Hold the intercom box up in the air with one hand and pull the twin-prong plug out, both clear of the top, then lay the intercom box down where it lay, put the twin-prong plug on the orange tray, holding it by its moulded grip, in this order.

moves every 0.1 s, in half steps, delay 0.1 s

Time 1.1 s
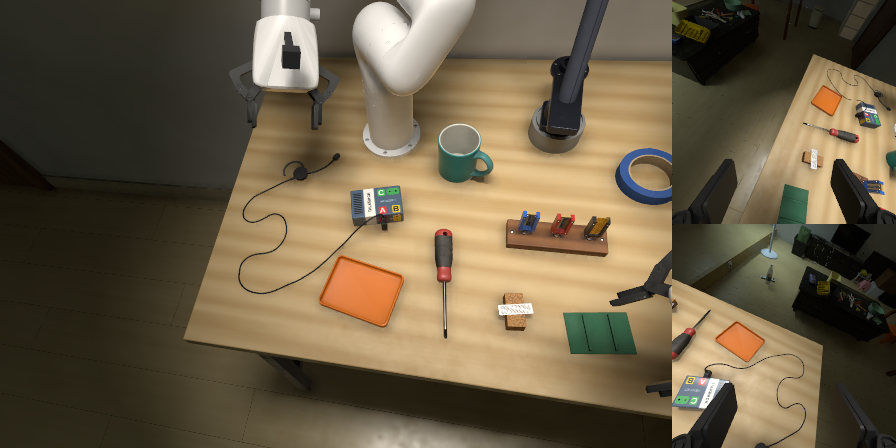C560 R457644376488560421405469490089e529578441 L562648286424565498482482597089e655568372

hold
R500502500500498500500 L498500501500502500500
R502504499502496499500 L495498504498504501500
R506514498504488499500 L486494510498512499500
R507524496506478500500 L473490522496522499500
R511538495510468499500 L457486532492534500500
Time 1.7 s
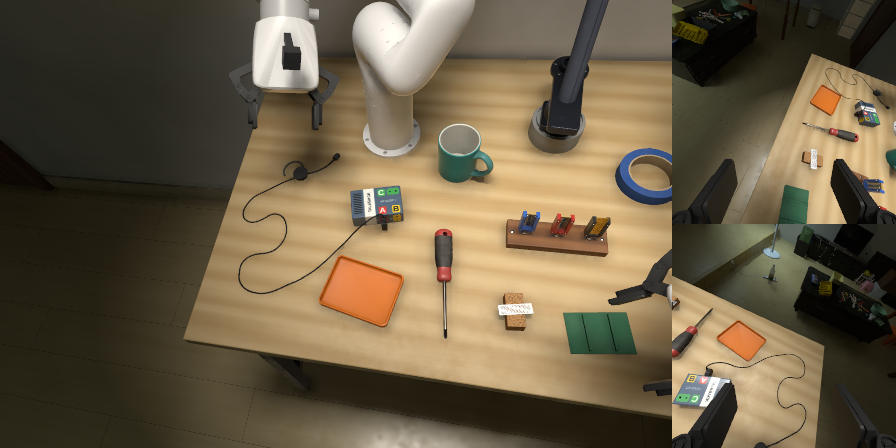C560 R458645376492562422406469485089e524576441 L561647288424565501487483598089e655568371

R514548492513458501500 L447488541489544499500
R518556491516452500500 L440484545487550499500
R519558493516450500500 L438484548487552499500
R517558495516448500500 L437486550487552499500
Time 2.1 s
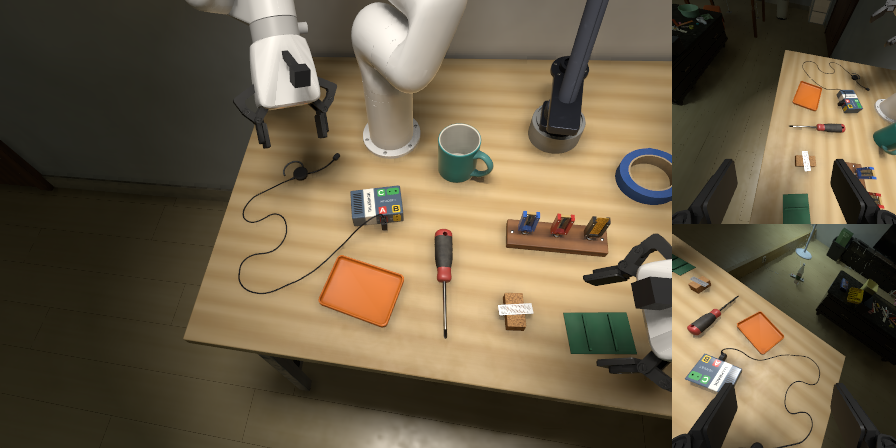C560 R460654374513568428414471457089e506570435 L551645295427566517515491598089e650569366

R519558495516448498500 L436488548487552499500
R519558495516448498500 L436490548489552499500
R519558495516450500500 L436494548489554499500
R518558497516450500500 L435494551487554499500
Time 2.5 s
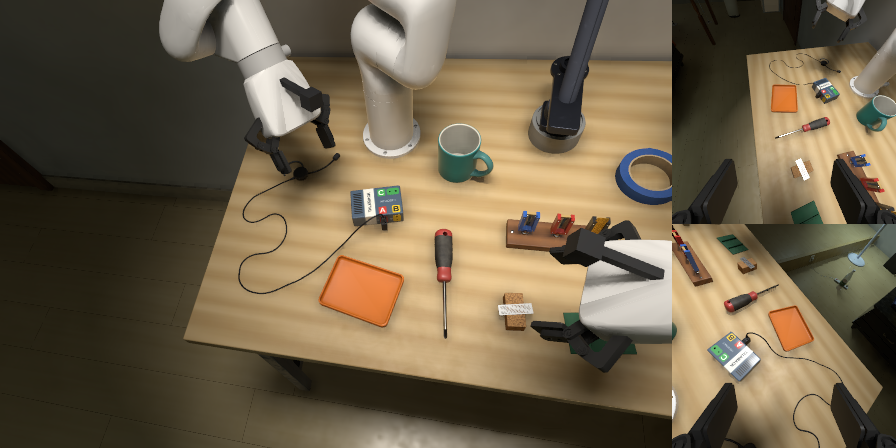C560 R464665374536575444434478428089e489569422 L538643304437569535547498588089e643571359

R518556497516448500500 L438498546487552499500
R518558497516448500500 L438500548487552499500
R518558497516448500500 L437502550487554499500
R518558499516450500500 L438504548487552499500
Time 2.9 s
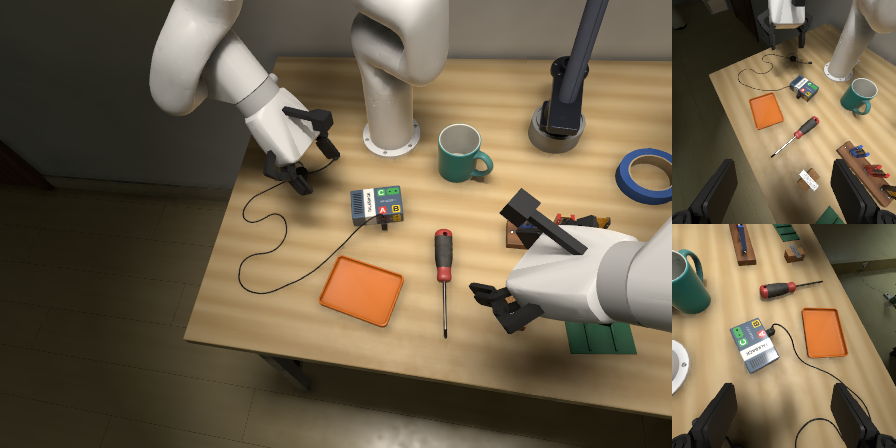C560 R467676373551580468462487408089e477573407 L526642313453573549575504566089e633576350

R516556500516450500500 L438506546487552499500
R515550500515456500500 L445508542489546499500
R513544501513460501500 L452508536491540498500
R509530502509472502500 L465506524493528498500
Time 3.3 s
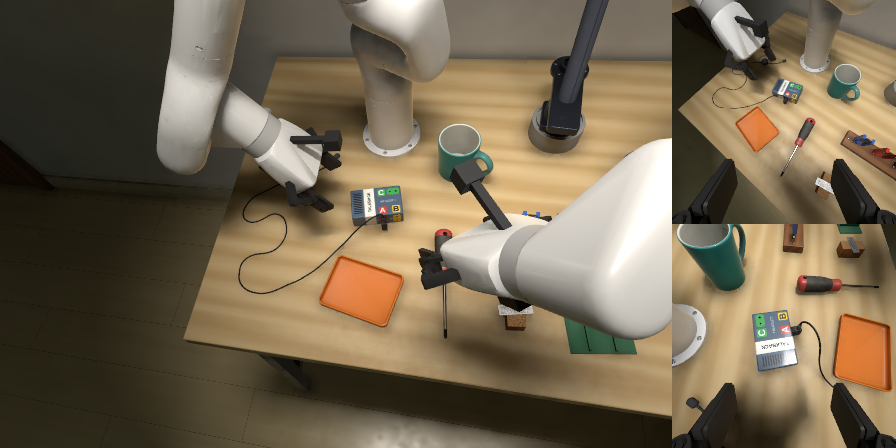C560 R471686373557582493493496400089e472579395 L515644322471578556592508538089e621584344

R506518498506482500500 L479504514496518499500
R502508499 L491502506
hold
R500500500500500500500
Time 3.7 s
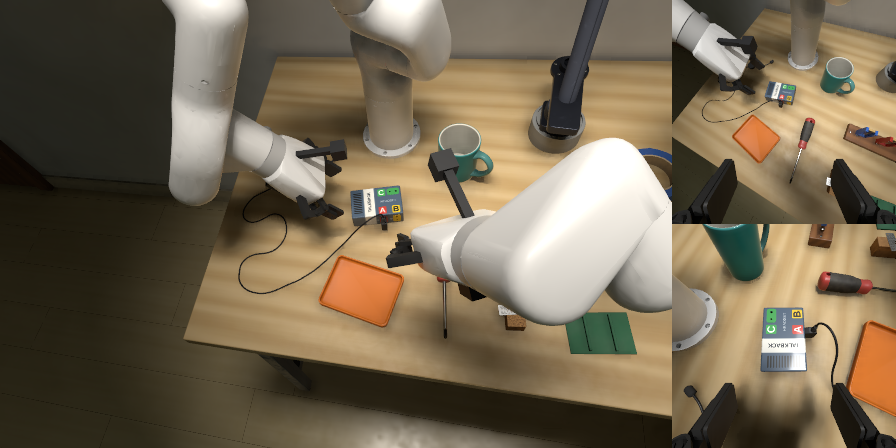C560 R472690373557582502504500400089e471581391 L511644324477579556596508527089e617588342

L500500500500500500500
hold
hold
R506508500 L500500500500500500460
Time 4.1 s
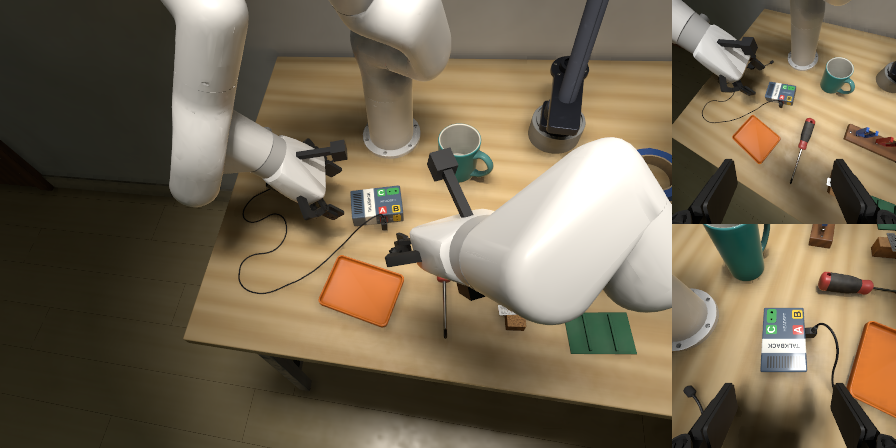C560 R472690373557582502504500400089e471581391 L511644324477579556596508527089e617588342

R515520502 L500500500500500500460
R532540502 L500500500500500500460
R542554501
R544556501 L500500500500500500460
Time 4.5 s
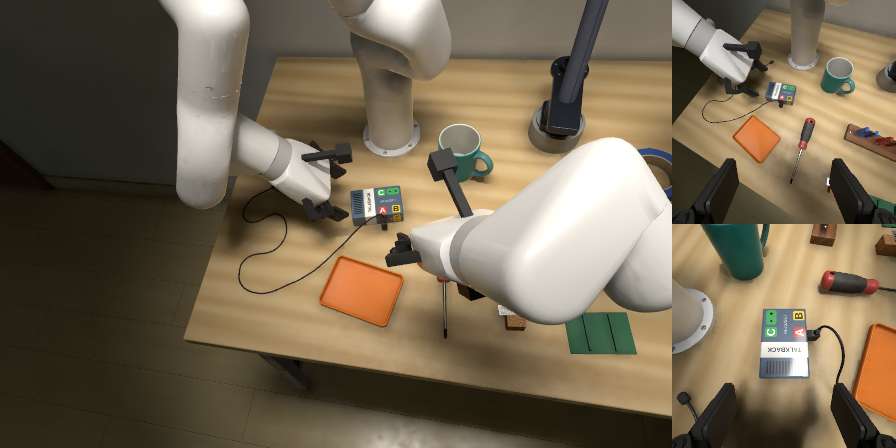C560 R475695373557582502504500400089e470582389 L511644324477579556596508527081e617588342

R535548501 L500500500500500500460
R523532500 L500500500500500500460
R515520500 L500500500500500500465
hold
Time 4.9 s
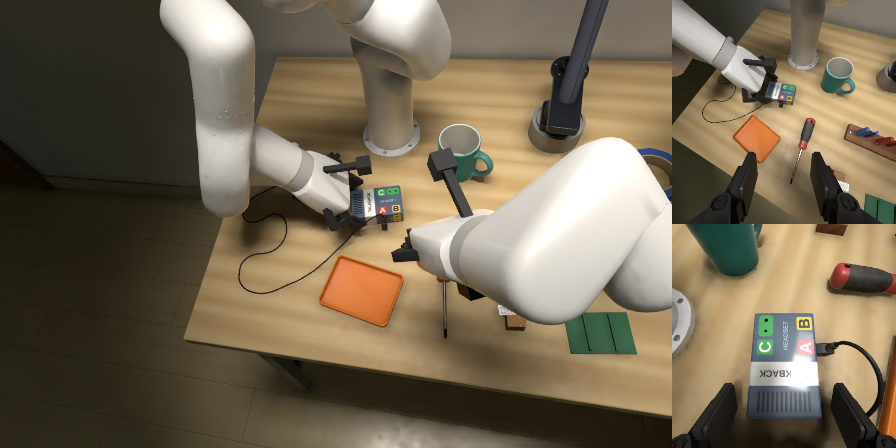C560 R482703374558582502504500400089e468585386 L511644324477579556596508527046e617588342

hold
hold
hold
R500500500500500500460
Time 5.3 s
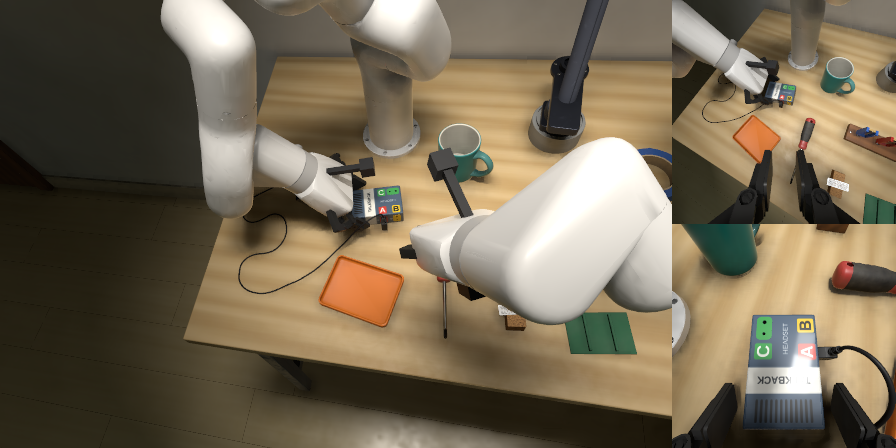C560 R482704373557582502504500400089e468585386 L511644324477579556596508527024e617588342

R500500500500500500460
R500500500500500500460
R500500500500500500460
R500500500500500500460
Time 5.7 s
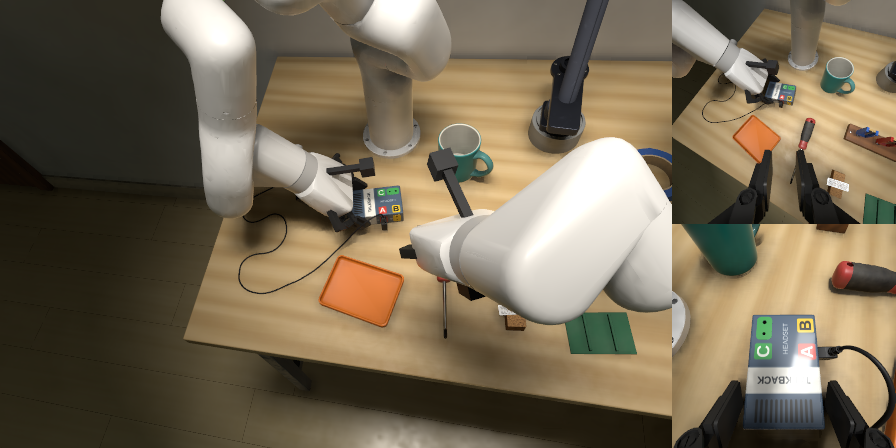C560 R482704373557582502504500400072e468585386 L511644324477579556596508527024e617588342

R500500500500500500460
R500500500500500500460
R500500500500500500490
R500500500500500500490
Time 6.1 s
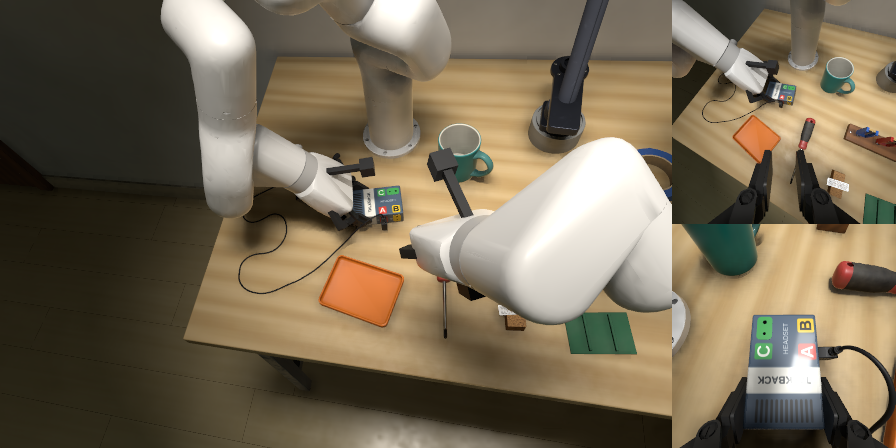C560 R482704374557582502504500400065e468585386 L511644324477579556596508527024e617588342

R500496500500500500490 L501500502
R500490500 L499504502
R501476498 L498508507
R502462493498498501500 L495516514
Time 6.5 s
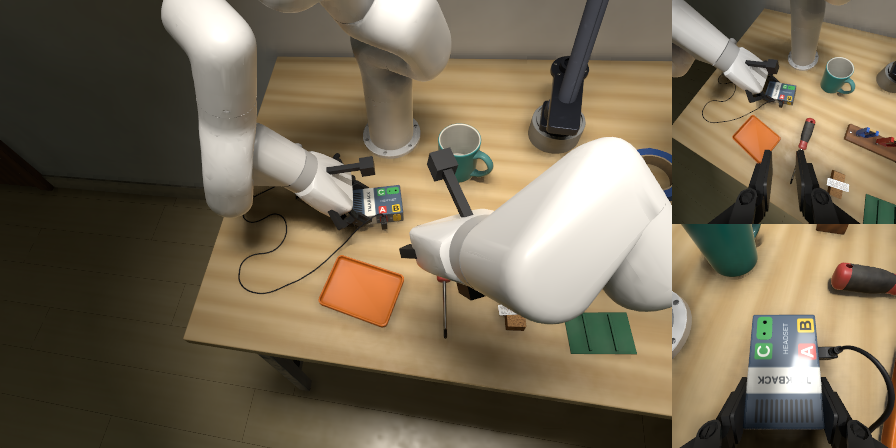C560 R482702373557582502504500400065e469583387 L511645325477579556596508527024e617588342

R505446482492494500500 L493526521
R511436470484490500500 L490534525
R518432454475484501500 L490544532
R524436444469480500500 L489546534
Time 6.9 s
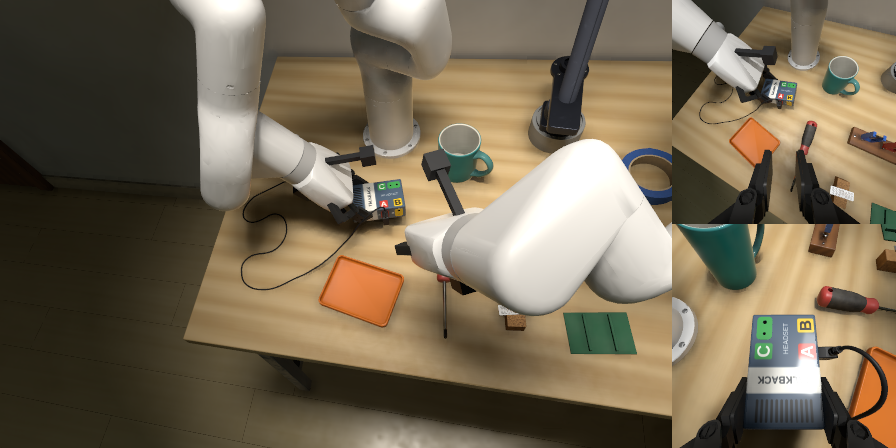C560 R484691368557582498510491401065e476577394 L509651329478579557596508527024e617587343

R526438435465478501500 L489544534
R525440433465478499500 L489540530
R523446440467480501500 L492532523
R518456452473484501500 L495524518
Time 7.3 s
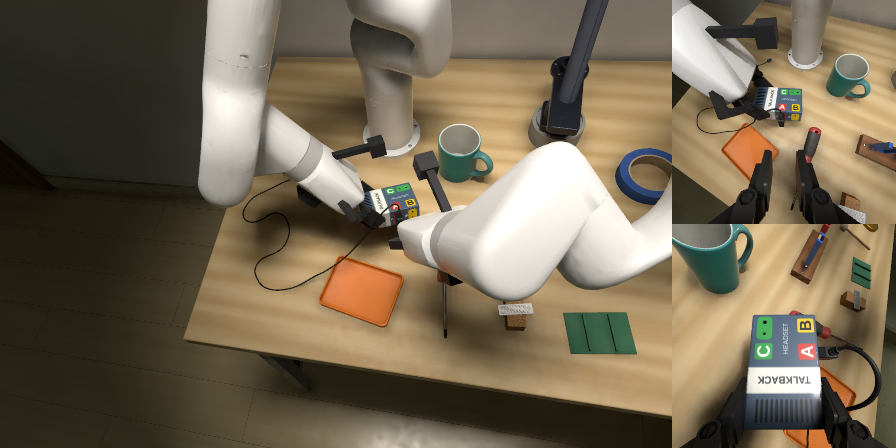C560 R489680356557581488524469408065e482574399 L507659335478579557596508527024e615588345

R510470468482490501500 L498514509
R507484481 L499508504
R502494493496498499500
hold
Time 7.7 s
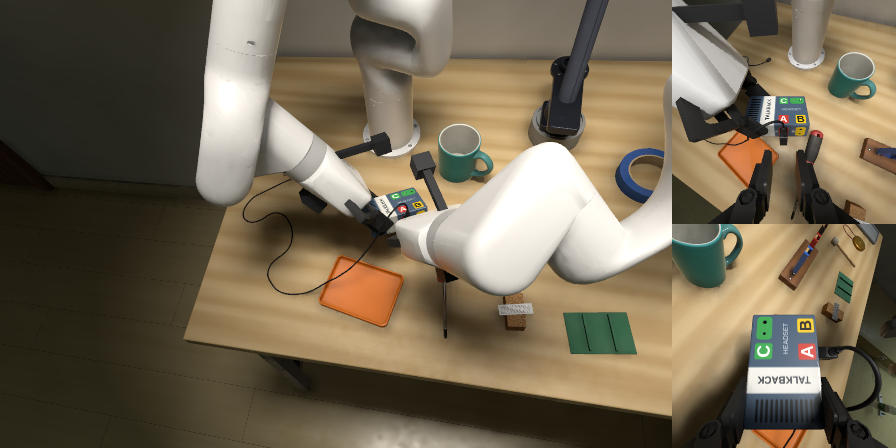C560 R491676352558580484529462412065e483573401 L507661336477579556596508527024e615588345

L500500500
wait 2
L499506504
L496512509
L495526518
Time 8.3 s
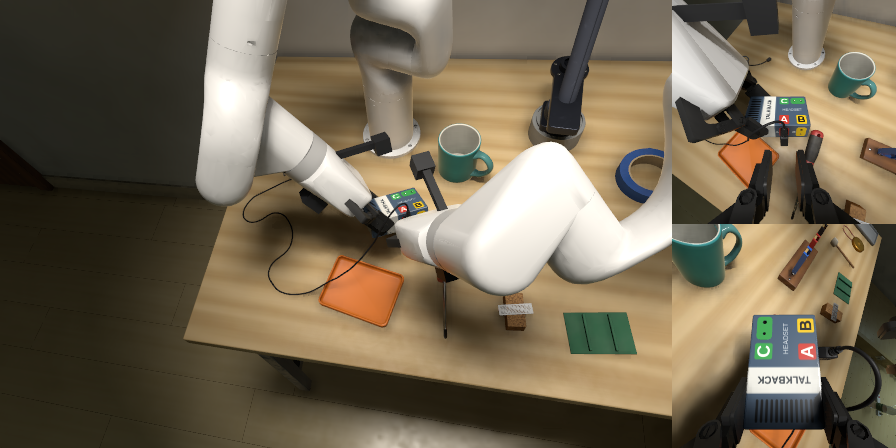C560 R491676352558580483529461412065e483573401 L506661337477580556596508527024e615588345

L492534525
L490536525500498500500
L492532523
L494522516
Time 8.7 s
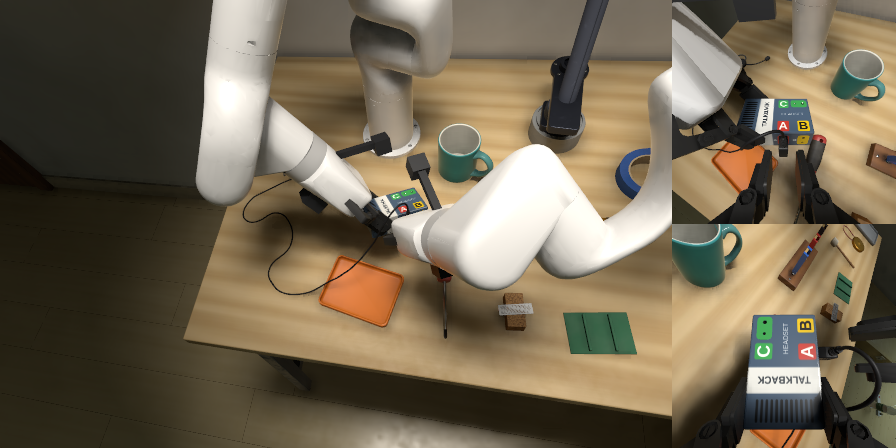C560 R491676352558580484529461412065e483573401 L505667341477579556596508527024e614589346

L496516509
hold
hold
hold
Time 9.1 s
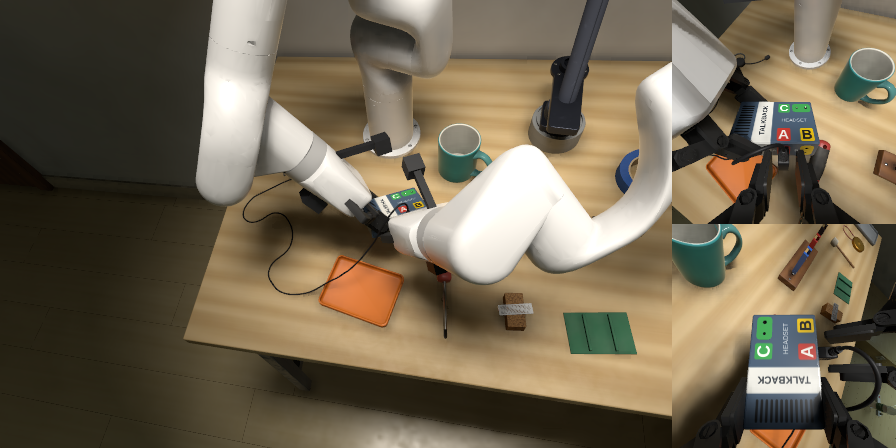C560 R491676352558580484529461412065e483573401 L504670343477579556596508528024e613589346

hold
hold
L500500500500500500476
hold
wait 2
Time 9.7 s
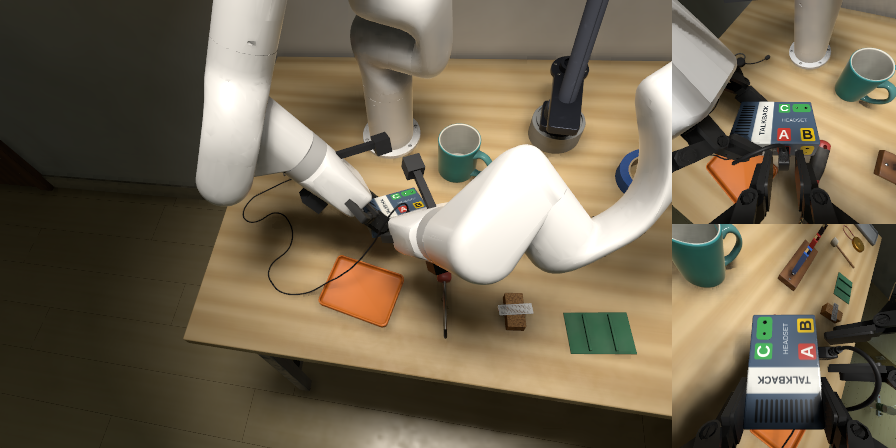C560 R491676352558580484529461412065e483573401 L504670343477579556596508528017e613589346

hold
hold
hold
hold
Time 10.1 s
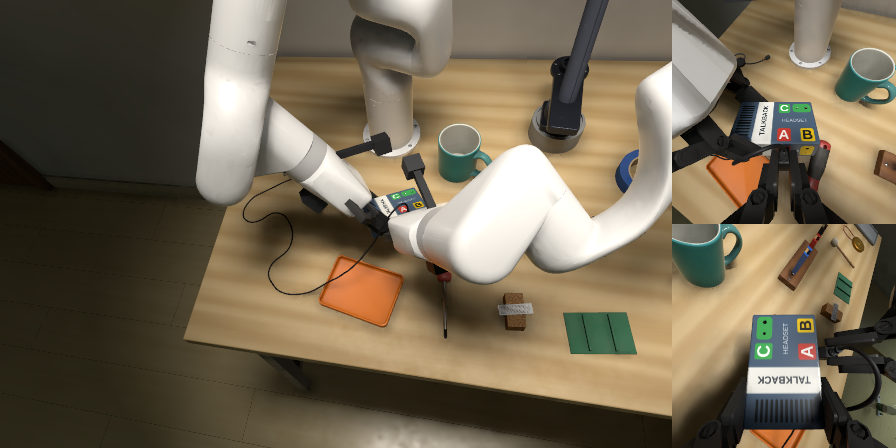C560 R491676352558580484529461412065e483573401 L504670343477579556596508528010e613589346

L501498498
L503498495
L503494489
L507492479
R498500501 L508488469
L512484461
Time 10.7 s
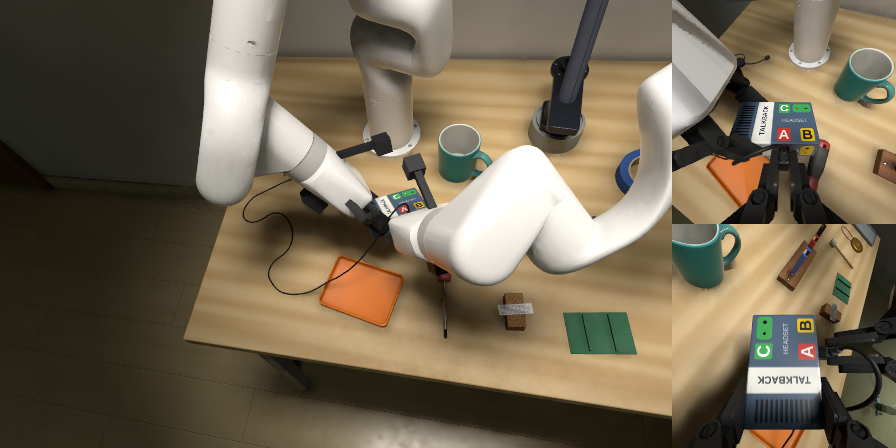C560 R491675351558580483528461412065e483573401 L505669342477579557596508527010e613589345

L512480453
L514478446
R490506509502498501500 L514476438
L517474431e507498494
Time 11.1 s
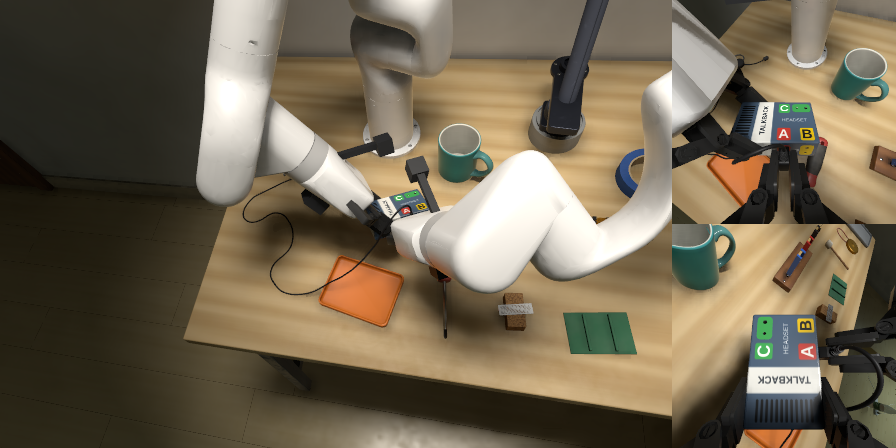C560 R492675350559579482527460412065e483573401 L505668340478579558596508526010e613589344

R489508513 L517474431
L508486477
L503502510
hold
